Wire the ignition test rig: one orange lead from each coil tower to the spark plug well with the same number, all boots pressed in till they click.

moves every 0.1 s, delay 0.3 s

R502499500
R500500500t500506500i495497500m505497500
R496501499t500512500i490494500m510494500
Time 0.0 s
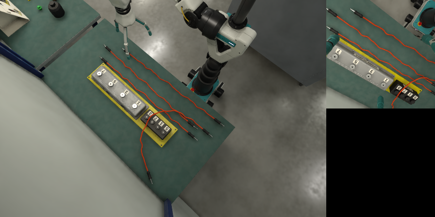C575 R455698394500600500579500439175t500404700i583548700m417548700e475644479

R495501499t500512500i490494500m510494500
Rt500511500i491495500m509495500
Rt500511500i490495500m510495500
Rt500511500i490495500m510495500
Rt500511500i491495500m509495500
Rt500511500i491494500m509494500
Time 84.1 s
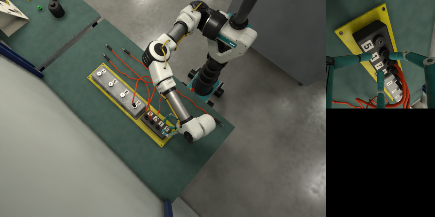C575 R500751294448585509416447511039t500474699i522513700m478513699e487671357

R546488512487507479500
R544491512487507479500
R542494513488507479500
R541496513488507479500
R540498513489507478500
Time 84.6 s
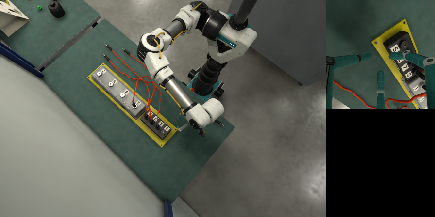C575 R521744297472596495407474526039t500474699i522513700m478513699e481668364

R539500513489507478500
R537501513490507477500
R537504513490507477500
R536506513490506477500
R535510512491506477500
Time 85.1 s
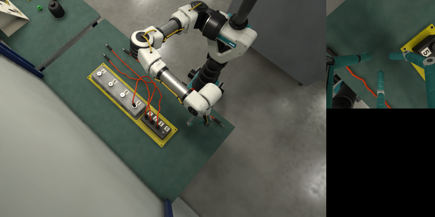C575 R539744301499598481407507537039t500474699i522513700m478513699e472673370

R533513512491506477500
R532517511492506476500
R530521511492506476500e479542523
R528527510493506476500e480548524
R525531510493505477500
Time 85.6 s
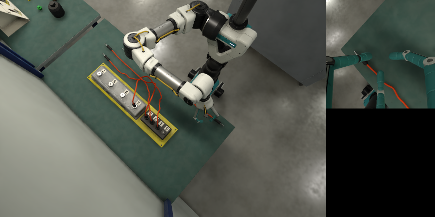C575 R554747304527590467418540542039t500474699i522513700m478513699e462684377

R521537509494504478500
R516539507494504480500
R511539505495503483500
R507535503496503486500
R504524502
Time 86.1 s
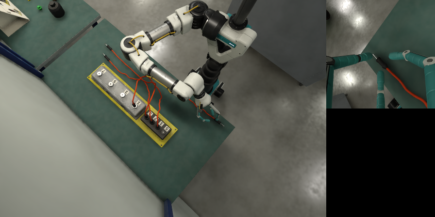C575 R565758307550574456438567542039t500474699i522513700m478513699e455703386

R503513501
hold
hold
hold
hold
